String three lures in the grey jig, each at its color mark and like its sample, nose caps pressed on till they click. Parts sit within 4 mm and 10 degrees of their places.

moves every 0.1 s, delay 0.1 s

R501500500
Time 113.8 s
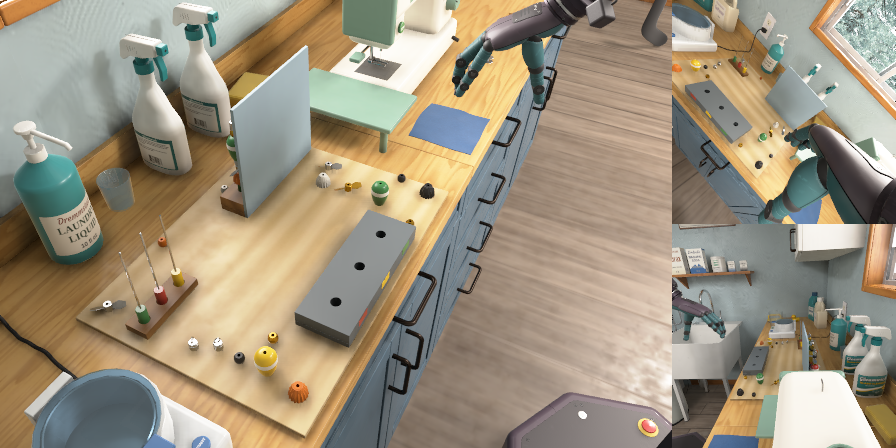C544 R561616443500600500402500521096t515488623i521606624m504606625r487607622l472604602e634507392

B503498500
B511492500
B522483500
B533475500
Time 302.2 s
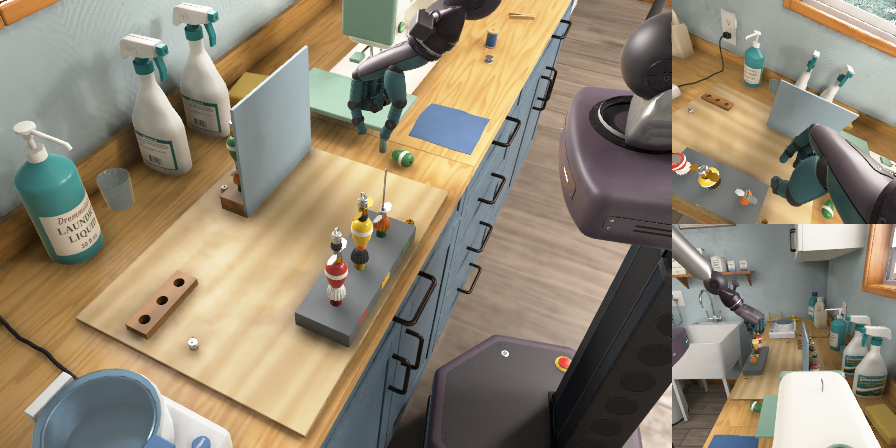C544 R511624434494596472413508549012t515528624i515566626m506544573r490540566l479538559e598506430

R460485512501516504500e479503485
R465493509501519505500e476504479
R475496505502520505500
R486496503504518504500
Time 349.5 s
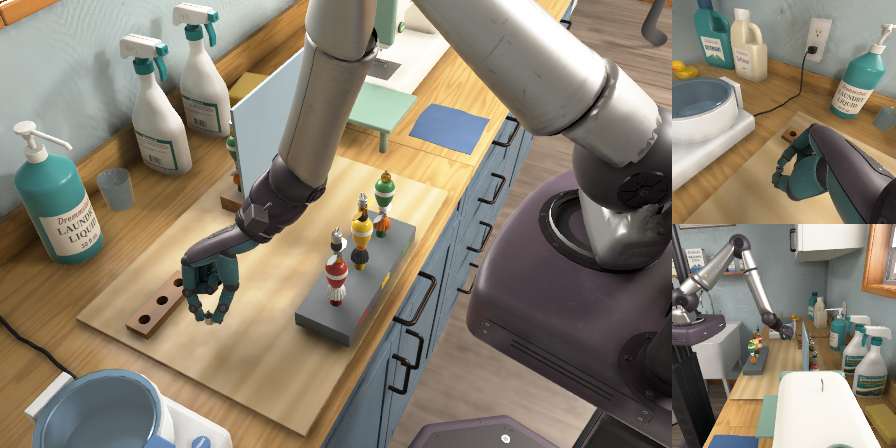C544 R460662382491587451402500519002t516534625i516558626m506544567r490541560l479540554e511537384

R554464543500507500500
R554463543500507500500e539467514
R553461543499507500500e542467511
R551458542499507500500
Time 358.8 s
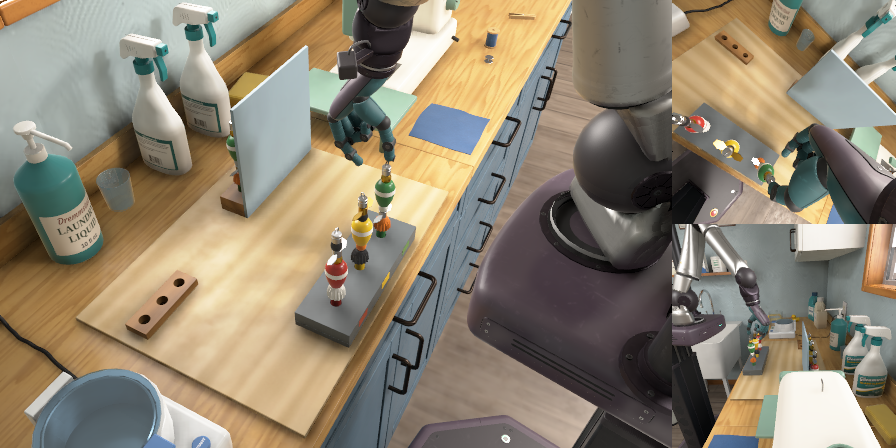C544 R513630425542588478422547541027t516518624i515576626m506544574r490540566l479539560e545512370

R515466525e502500491
R517465529
R515470525
R512477519e500500499
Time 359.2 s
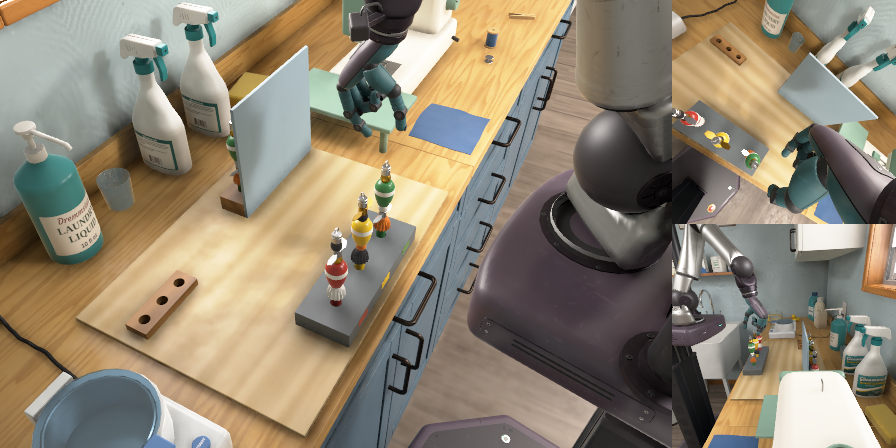C544 R517621433541588479422547541028t515517624i515576626m506544574r490540566l479539560e546512368

R507486511
hold
R502497502
hold
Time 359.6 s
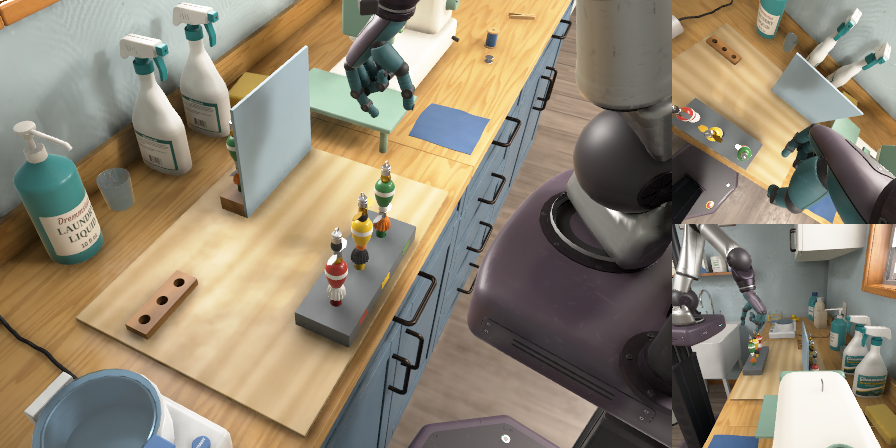C544 R519617436542588478422547541028t515517624i515576626m506544574r490540566l479539560e545512368

hold
hold
hold
hold
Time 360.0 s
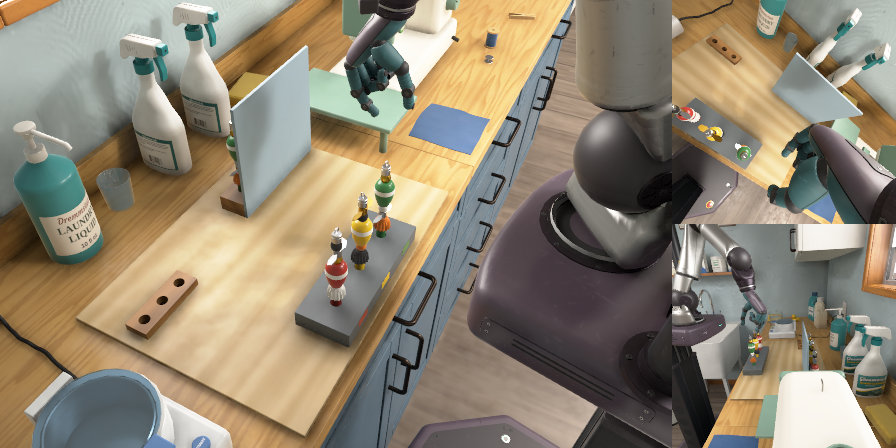C544 R519617436542588478422547541028t515517624i515576626m506544574r490540566l479539560e545512368

hold
hold
hold
hold
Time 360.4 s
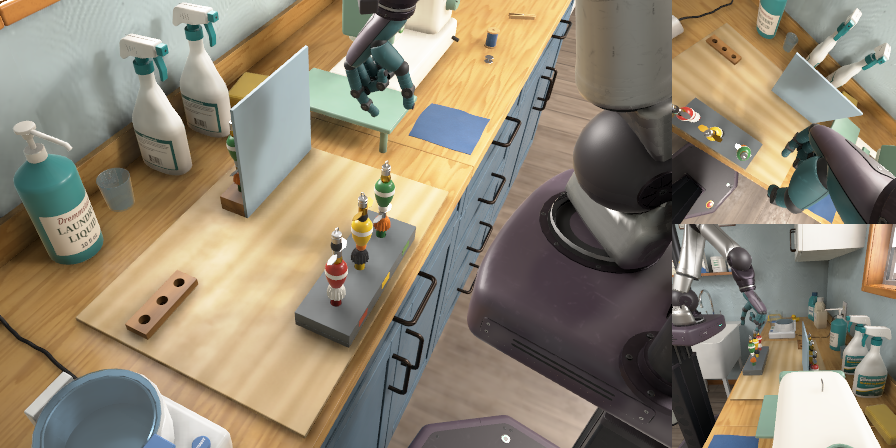C544 R519617436542588478422547541028t515517624i515576626m506544574r490540566l479539560e545512368

done
